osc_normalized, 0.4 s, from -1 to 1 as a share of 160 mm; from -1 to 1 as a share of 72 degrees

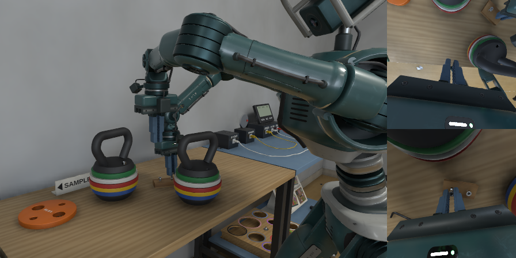R 490 -224 50, -7 6 -100, 66 75 0, 12. L 492 -3 229, 0 -1 -100, -69 -73 1, 7. Base. Camera 304 751 412, 11 -97 -20, -99 -12 3

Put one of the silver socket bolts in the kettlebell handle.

[-0.171, 0.171, 0.367, 0.000, -0.001, -0.004, 1.00, 0.000, 0.000, 0.000, 0.000, 0.000, 0.000, 0.85, 0.000, 0.000, 0.000]
